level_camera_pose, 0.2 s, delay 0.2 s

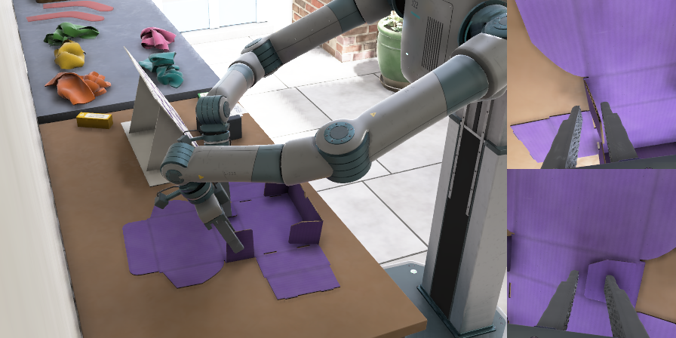R -86 931 1321, 9 94 -32, -26 33 91, 38. L -54 903 1154, 41 90 14, -27 -3 96, 28. Base. Camera 959, -1 52 85, 100 1 0
R479733580509594468474533591038 L486726539541590514473497596028 B500500500

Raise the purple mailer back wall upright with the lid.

R479735581509594468474534591040 L486726538544589512473500596028
